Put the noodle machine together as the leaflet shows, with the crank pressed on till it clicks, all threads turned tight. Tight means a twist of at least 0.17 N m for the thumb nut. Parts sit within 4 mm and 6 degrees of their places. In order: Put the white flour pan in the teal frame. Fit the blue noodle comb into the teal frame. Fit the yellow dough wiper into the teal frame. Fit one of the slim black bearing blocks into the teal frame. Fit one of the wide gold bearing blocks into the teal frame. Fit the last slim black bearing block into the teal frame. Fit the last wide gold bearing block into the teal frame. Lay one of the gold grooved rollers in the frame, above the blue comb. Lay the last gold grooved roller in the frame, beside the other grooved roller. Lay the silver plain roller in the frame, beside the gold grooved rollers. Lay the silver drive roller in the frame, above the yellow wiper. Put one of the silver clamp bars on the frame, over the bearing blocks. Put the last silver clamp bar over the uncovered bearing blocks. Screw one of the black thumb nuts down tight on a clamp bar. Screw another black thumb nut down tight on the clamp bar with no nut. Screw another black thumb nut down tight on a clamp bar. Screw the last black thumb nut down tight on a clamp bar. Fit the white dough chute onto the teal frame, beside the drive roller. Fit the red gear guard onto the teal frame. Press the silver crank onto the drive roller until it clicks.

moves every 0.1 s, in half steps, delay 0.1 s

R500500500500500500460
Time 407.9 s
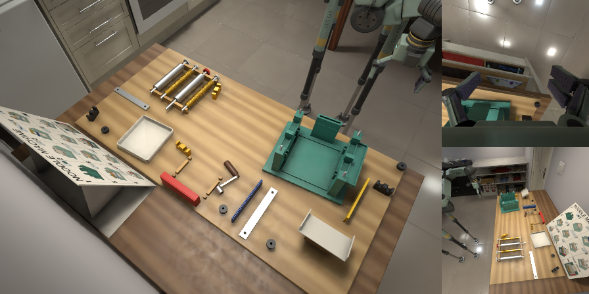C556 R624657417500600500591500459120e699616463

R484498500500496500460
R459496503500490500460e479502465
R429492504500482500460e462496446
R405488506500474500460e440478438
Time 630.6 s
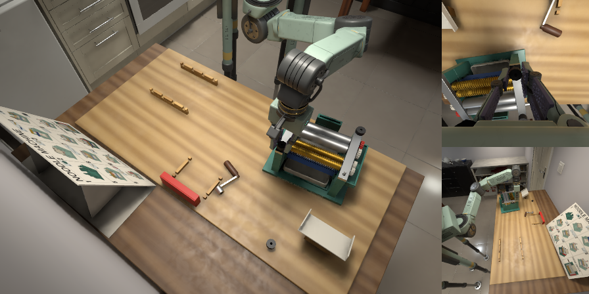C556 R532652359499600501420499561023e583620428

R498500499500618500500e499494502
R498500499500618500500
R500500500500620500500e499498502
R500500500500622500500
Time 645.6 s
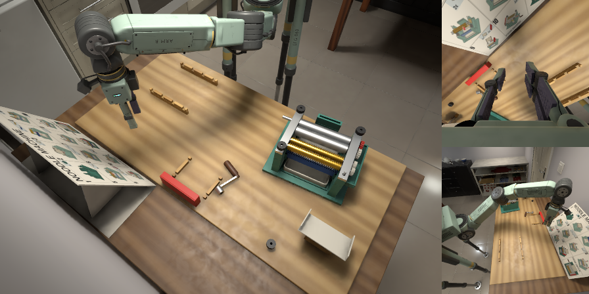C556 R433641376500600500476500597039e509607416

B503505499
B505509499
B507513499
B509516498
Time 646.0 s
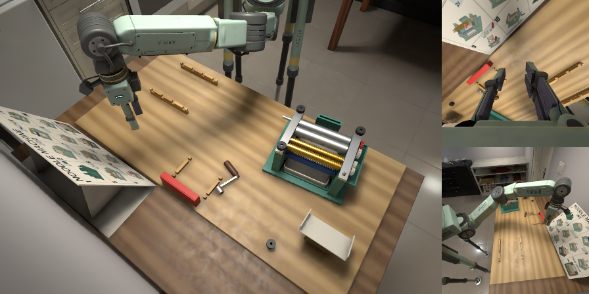C556 R435641374500600500477500597039e510607415

B511519498
B512522498
B514526497
B516529496
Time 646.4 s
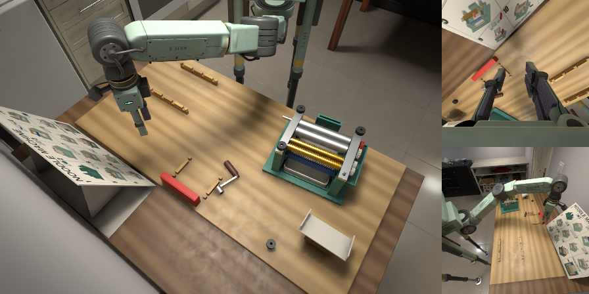C556 R442641369500600500477500597039e517607410

B518532496
B519533496
B520535496
B521538496
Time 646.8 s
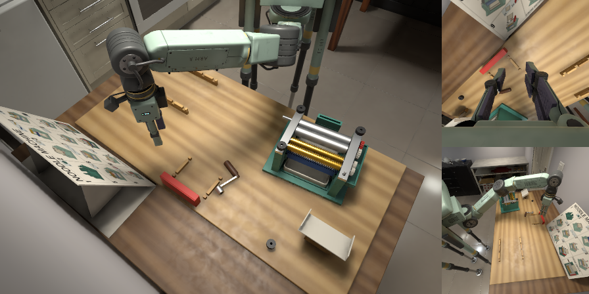C556 R453641361500600500478500598039e528607401

B522540496
B523542495
B524542495
B525543495
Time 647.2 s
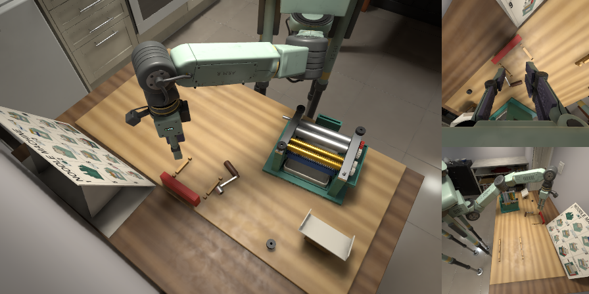C556 R467641350500600500480500598039e542607390

B525545495
B525546495
B525544495
B525544495
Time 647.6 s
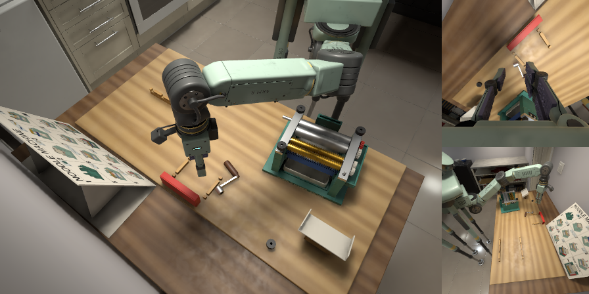C556 R482641338500600500481500598039e557607377

B525544495
B524544495
B523541495
B523540496
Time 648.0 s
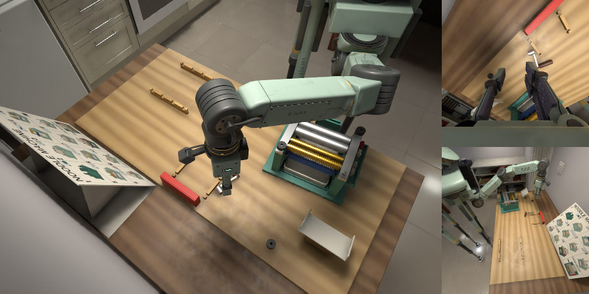C556 R496641326500600500483500599039e573607363

B522539496
B521538496
B519534496
B518532496
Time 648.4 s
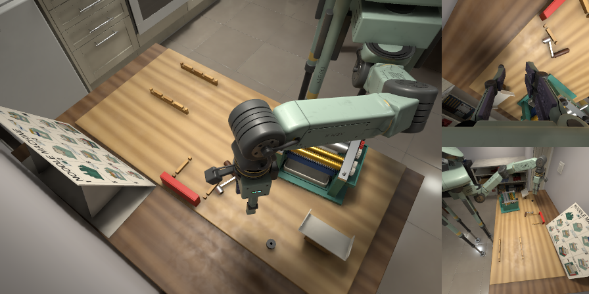C556 R509641315500600500484500599039e586607351

B516529496
B515527497
B513524498
B511520498
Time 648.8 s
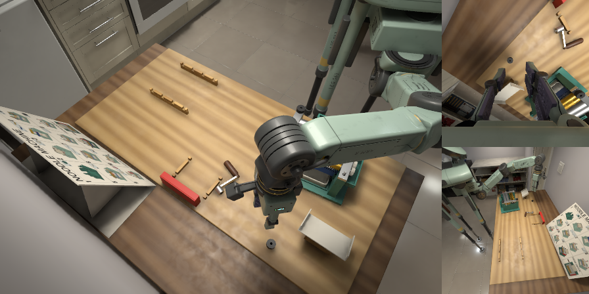C556 R518641307500600500485500599039e596607342

B510517498
B508514498
B506510499
B503506499
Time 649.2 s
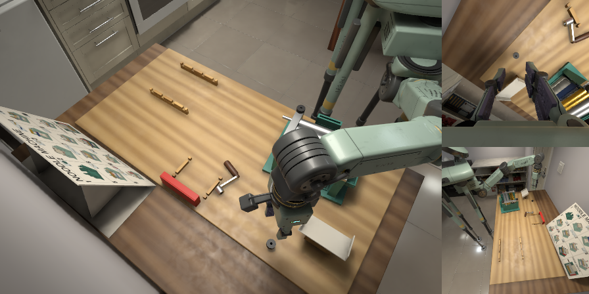C556 R523641302500600500486500599039e602607336

B501503500
hold
hold
hold
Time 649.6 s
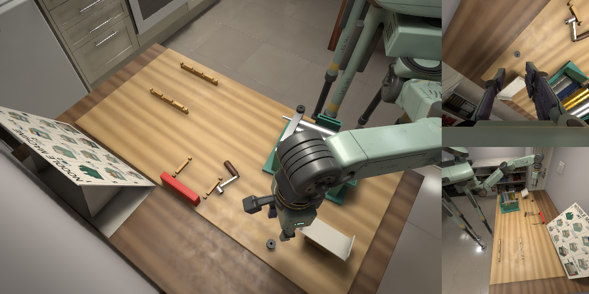C556 R524641302500600500486500599039e604607335

R499520502500486500500
R500542503500470500500
R500566503500456500500
R499580502500444500500e521536474
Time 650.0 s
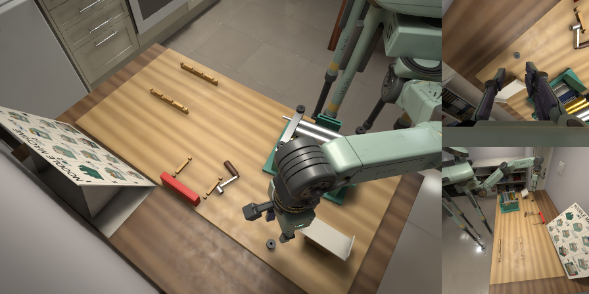C556 R524647302500600500471500596039e605608334

R500588503502438501500e521542471
R500584503502438501500
R499572504500448500500
R499560504500458500500
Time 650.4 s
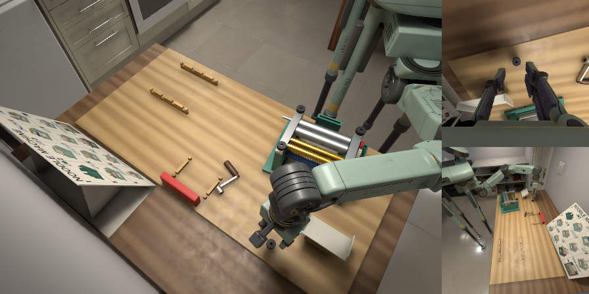C556 R524664303500600500436500577039e609615329

R499546502500472500500
R500530500500484500500
R499514502
R500504500
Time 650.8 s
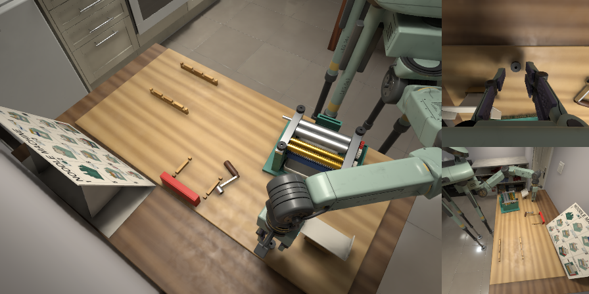C556 R524675303500600500420500560039e610618327

hold
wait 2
R500522500
R500542500
R500544500
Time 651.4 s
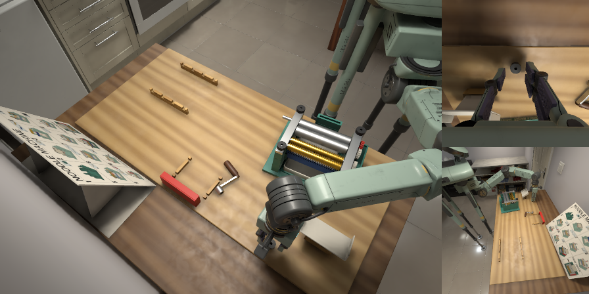C556 R524678303500600500420500560039e611619327

R499528502
R499514502
hold
hold
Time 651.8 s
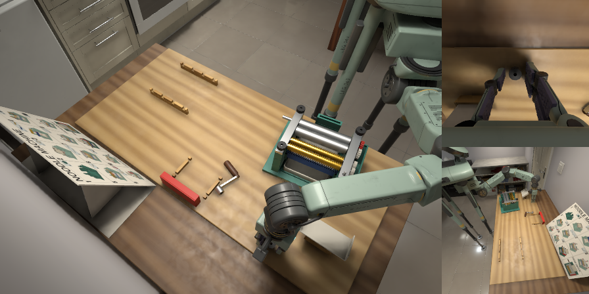C556 R523683303500600500420500560039e611622326

R501500498500500500461
hold
hold
hold
hold
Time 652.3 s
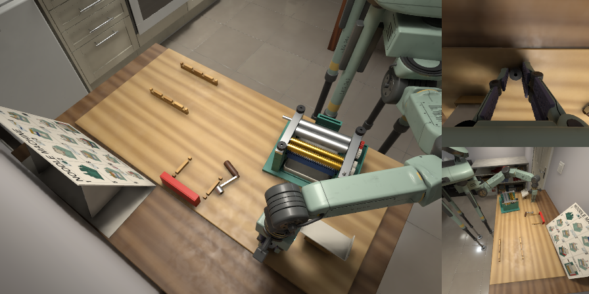C556 R523683303500600500420500560023e611622326

hold
hold
hold
R502474501500498500500
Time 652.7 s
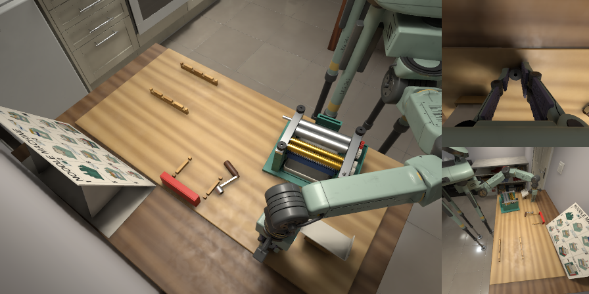C556 R524683303500600500420500560023e611622326

R505446504500496500500
R511418509500490500500e511482506
R519402515500484500500e515476507
R531396522500476500500e522466510
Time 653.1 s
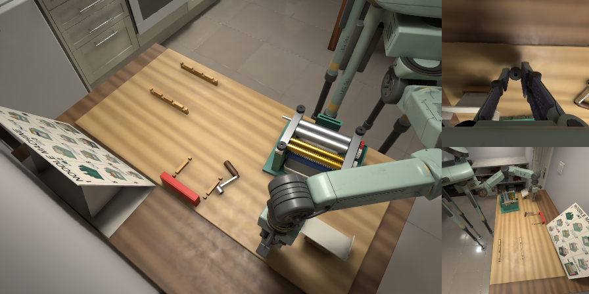C556 R525673304500600500418500557023e612619327

R543402535501464498500e535466511
R568432553501444498500e564474503
R587460568503428500500e592482500
R597472574503420500500e599496498
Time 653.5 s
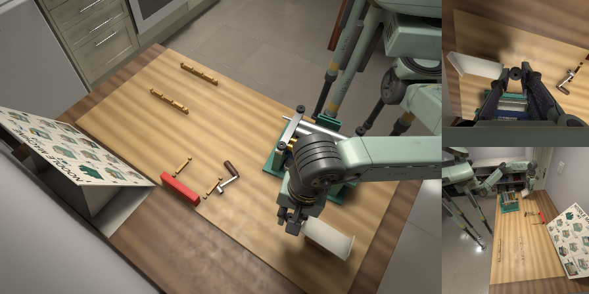C556 R532654310500600500407500538023e621612328

R599474575503418500500e596492509
R596476573503420497500e589496511
R591478572503424497500e583492518
R579488562504434498500e575484525
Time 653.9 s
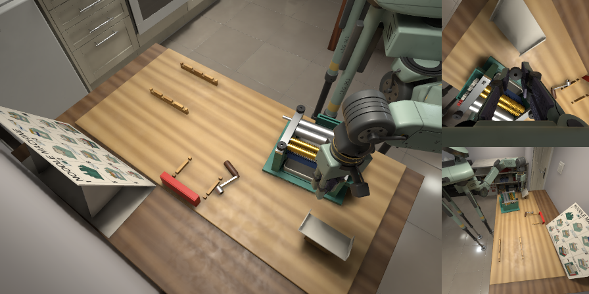C556 R555647327499600499404499473023e643610330

R563500549503448500500e560498518
R542512531503464500500e536520501
R521520515501482498500e516522493
R508516506501494498500
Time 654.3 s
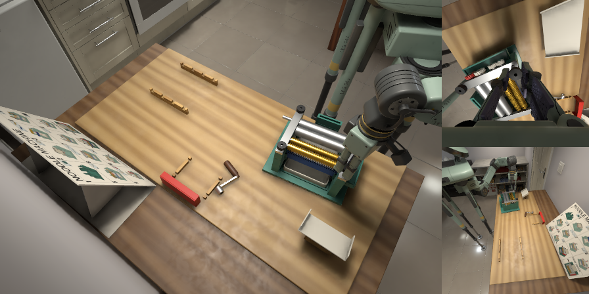C556 R569646338499600499422499438023e656610333

R500506503501498498500
hold
R500500500
hold
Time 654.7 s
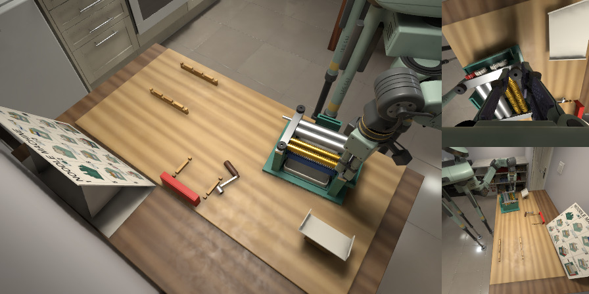C556 R570648339500600500424500435023e656611333

hold
hold
R498504499500492500500
R498508499500484500500
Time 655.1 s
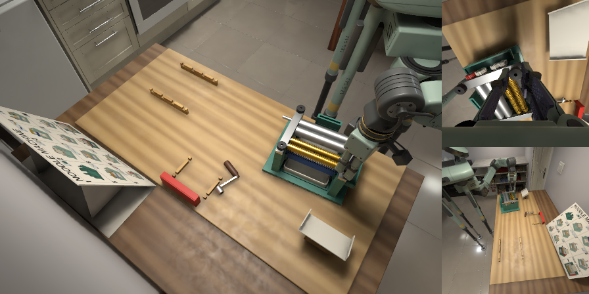C556 R570648339500600500424500435023e657611333

R500508500500478500500
R500508500500472500500
R500508500500466500500
R500508500500462500500
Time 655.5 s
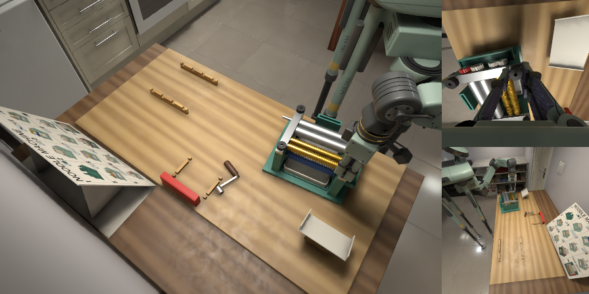C556 R570650339500600500438500422023e657609334

R500508500499464502500
R500508500499470502500e505492509
R502504501500482500500
hold
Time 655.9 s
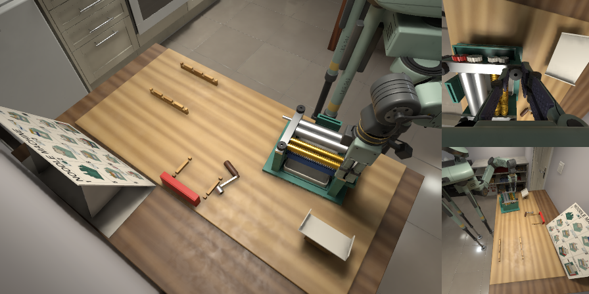C556 R569651339500600500458500409023e659605337

hold
R502504501501548498500
R501504498501598498500
R501504498501620498500e483570455
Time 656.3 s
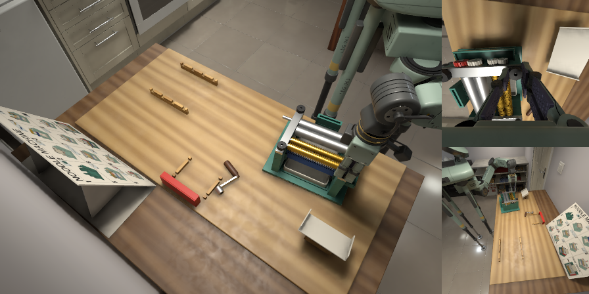C556 R569651339500600500438500421023e658607336

R501504498500620500500
R500504497501622498500e485544475
R500504497501622498500e494512492
R500504497500618500500e495506496
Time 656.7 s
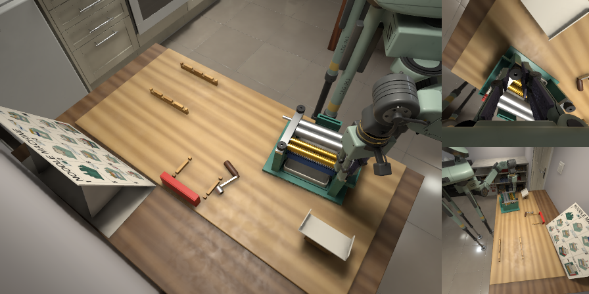C556 R570651339500600500400500498023e655619328

R498504496500624500500e495506496
R497504497500620500500e496500499
R497504497498620499500e499494502
R497504497498622499500e496500499
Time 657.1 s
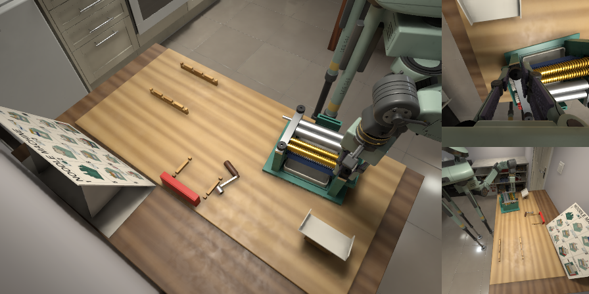C556 R569651338500600500436500576023e654619328

R496504499500622500500e496502499
R496504499500620500500e497500500
R496504499499620502500e497504497
R494504501500622500500e495504496
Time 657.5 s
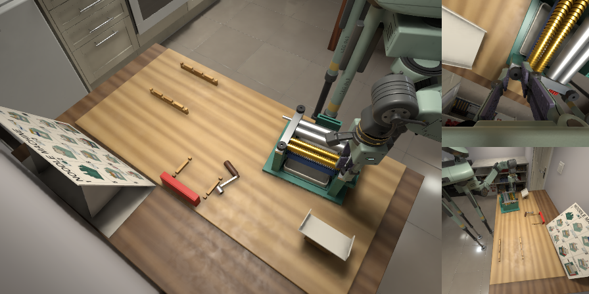C556 R569651338500600500519500598023e654619328

R496504502500622500500e497498500
R496504502499620502500e500496503
R496504502500622500500e497504497
R497504503500622500500e497510495
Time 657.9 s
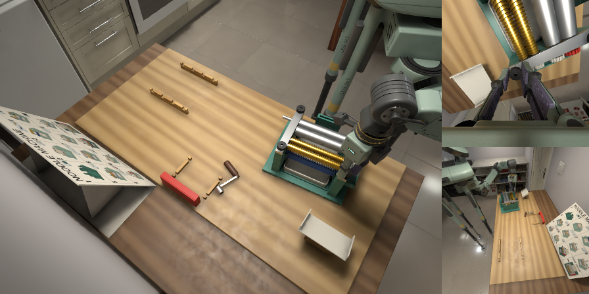C556 R569651339500600500588500547023e654619328

R497504503502622501500e501504498
R497504503502622501500e505494504
R499504504500622500500e500500500
R500504503500622500500e498510496
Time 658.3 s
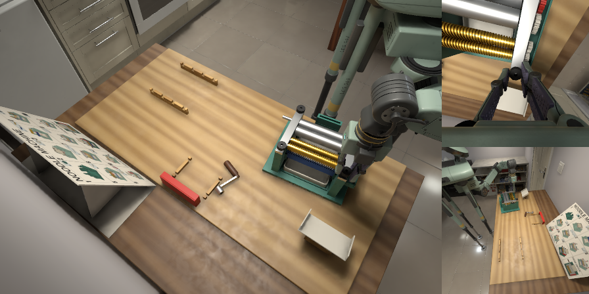C556 R569651339500600500596500470023e654619328

R500502503501622498500e500506497
R500502503501622498500e492518491
R500502503501614498500
R500502503501574498500
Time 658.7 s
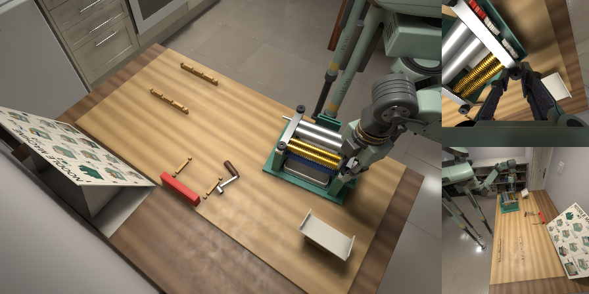C556 R569651339500600500538500408023e654621327

R500502503500528500500
hold
hold
R500502503500452500510e513472513
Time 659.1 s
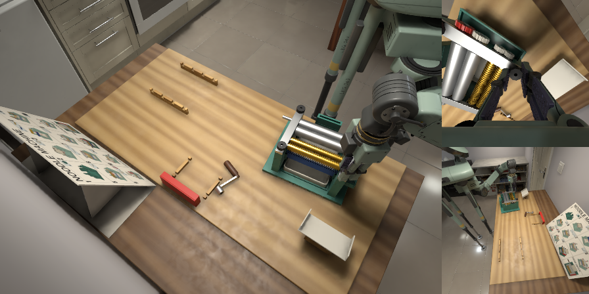C556 R569651339500600500507500400023e652625325

R499502502500402500507
R499500502500382500500
R497500500502380501500e521436538
R498500499502380501500e518448532
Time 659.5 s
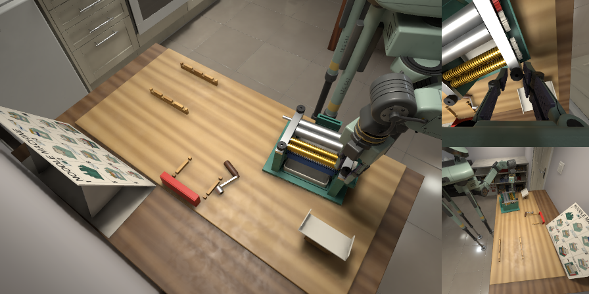C556 R569652339500600500568500427030e655617329

R500500500500380500500e506478515
R498500499500382500500e500498500
R498500496499380502500e498502499
R500500497499382502500e498502499
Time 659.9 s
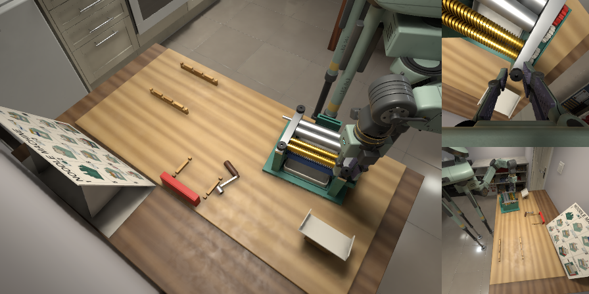C556 R569652339500600500600500509030e657610333

R500500500500382500500e498506496
R498500499500382500500e500496503
R500500497500382500500e502496504
R501500498500382500500e501504498
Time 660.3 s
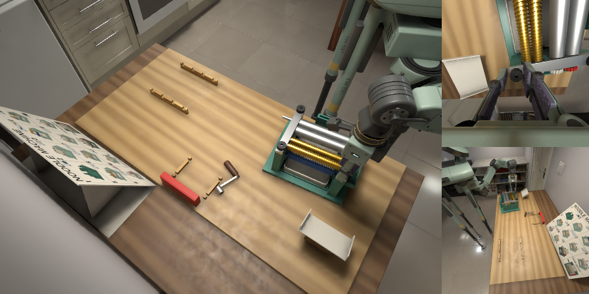C556 R569652338500600500556500583030e657610333

R501500498500378500500e501510493
R501500498500380500500e501502498
R503500500500382500500e505492507
R503500500500380500500e505492507
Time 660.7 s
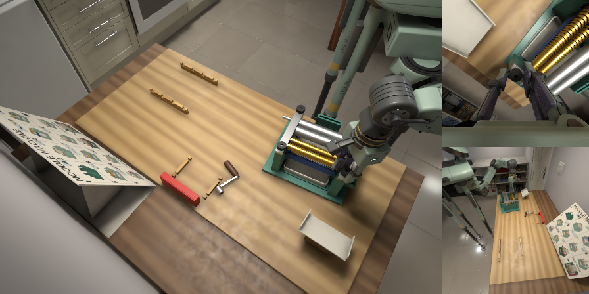C556 R569652338500600500470500595030e657611333

R502500501499380502500e501502498
R502500501500382500500e501502498
R502500501500382500500e502500501
R502500501500380500500e502500501
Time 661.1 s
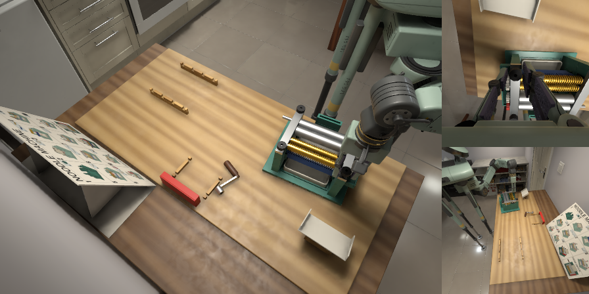C556 R569652338500600500406500535030e658610334

R500500500500382500500e500500500
R500500500500380500500e500500500
R502500501500398500485e501492506
R502500501500480500500
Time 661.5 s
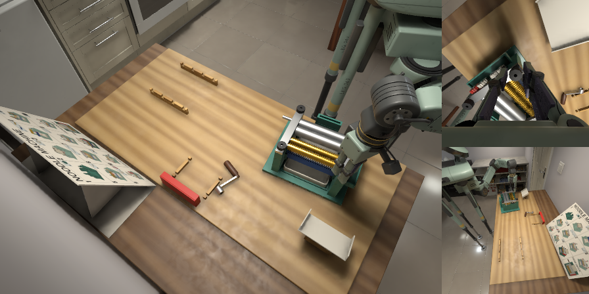C556 R570652338500600500413500450030e658610334

R500500500500570500500
R500500500501612498500e477562461
R498500499500620500500e477558465
R498500499500622500500e487528484
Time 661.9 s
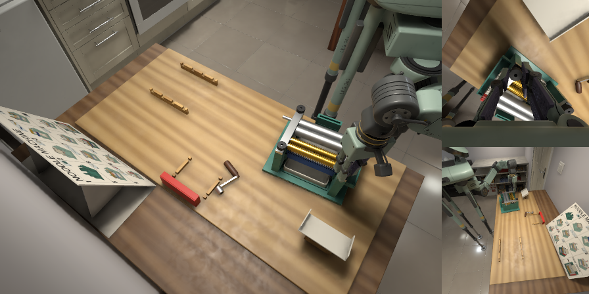C556 R569652338500600500400500496023e656617330

R498500499500620500500e496502499
R498500499500618500500e500496503
R498500499500620500500e497504497
R498500499500620500500e496500499
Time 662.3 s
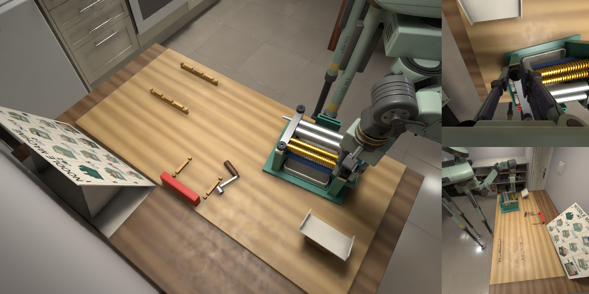C556 R569652338500600500435500576023e654620328

R497500500500620500500e499494502
R497500500500620500500e500492503
R497500500500620500500e496500499
R497500500500618500500e498502499
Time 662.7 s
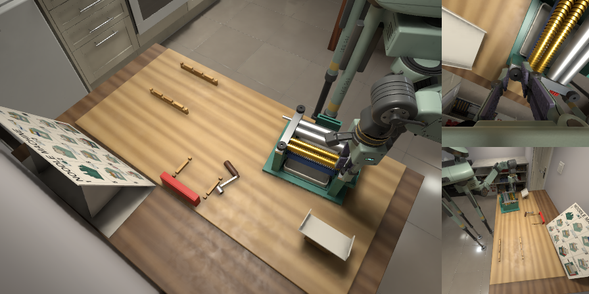C556 R569652338500600500518500598023e654620328

R497500500500622500500e499498502
R497500500500618500500e500494503
R497500500500620500500e498500499
R499500502500622500500e495506496
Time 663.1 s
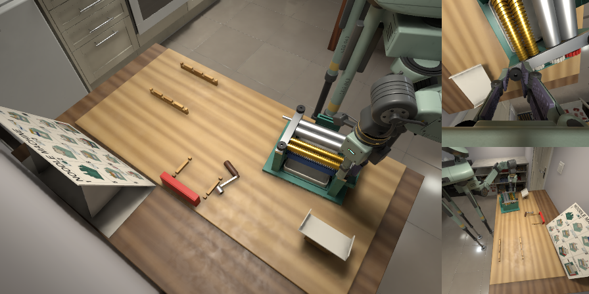C556 R569652339500600500588500547023e654620328

R499500502500622500500e498502499
R499500502500620500500e500500500
R499500502500618500500e499498502
R499500502500618500500e500500500
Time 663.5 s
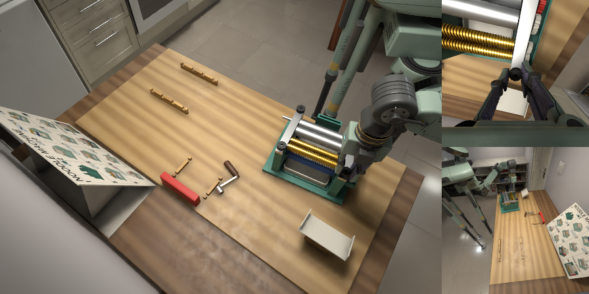C556 R569652339500600500592500460023e654620328

R499500502500620500500e502496501
R499500502500622500500e494514492
R499500502500612500500
R499500502500572500500
